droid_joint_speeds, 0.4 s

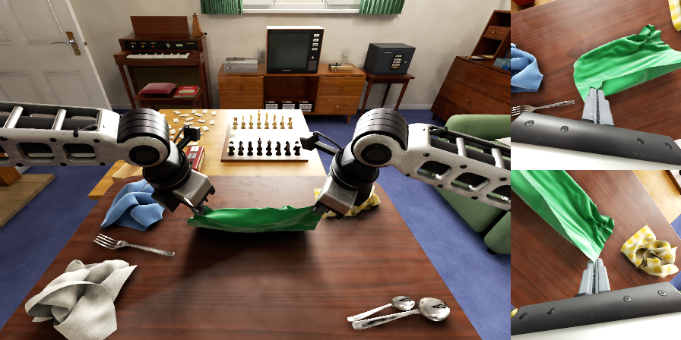R joints 74 45 -74 114 68 -84 5, 460 -134 934, 30 14 -94, 85 -49 19, 2. L joints 102 41 -108 113 80 -64 44, 459 117 934, 29 -14 -95, -51 -86 -3, 2. Torso joints 396. Base. Head 0 37. Camera 127 0 1283, 80 0 -60, 0 -100 0

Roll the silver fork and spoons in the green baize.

[-0.23, 0.17, -0.18, 0.38, -0.20, 0.12, -0.08, 0.97, -0.21, 0.08, -0.13, 0.37, -0.35, 0.05, 0.38, 0.96, 0.001, 0.000, 0.000, 0.000, 0.00, 0.00]
